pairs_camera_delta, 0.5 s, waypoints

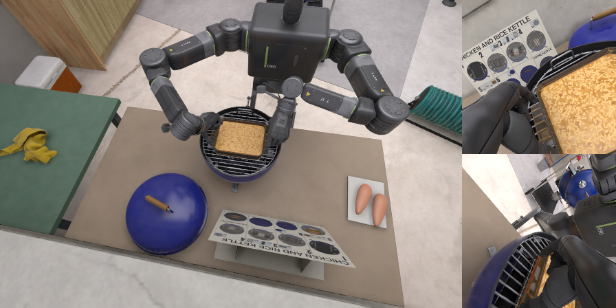R -69 -86 904, 36 48 80, 17 -88 44, 57, tips 15 -2 124, 15 96 126, 7 44 74, -10 41 64, -21 38 58. L 142 -55 881, -17 42 89, 17 -88 44, 56, tips 14 2 124, 15 -95 125, 6 -44 74, -10 -42 65, -21 -39 59. Base. Camera 973, -3 -45 -89

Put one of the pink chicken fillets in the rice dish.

R: position x=-1 y=-19 z=-38 rotation rx=+0.0 ry=+0.0 rz=+0.0 grip=-1 thumb thumb_x=+0 thumb_y=+1 thumb_z=+0 index index_x=+0 index_y=-1 index_z=+0 middle middle_x=+0 middle_y=+0 middle_z=+0 ring ring_x=+0 ring_y=-1 ring_z=+2 little little_x=+0 little_y=+1 little_z=+1 | L: position x=-1 y=-19 z=-37 grip=+1 thumb thumb_x=+0 thumb_y=-1 thumb_z=+0 index index_x=+0 index_y=+1 index_z=+0 middle middle_x=+0 middle_y=+0 middle_z=+0 ring ring_x=+0 ring_y=+1 ring_z=+0 little little_x=+1 little_y=+0 little_z=-1 | base forward=+0 left=+0 turn_left=+0.0
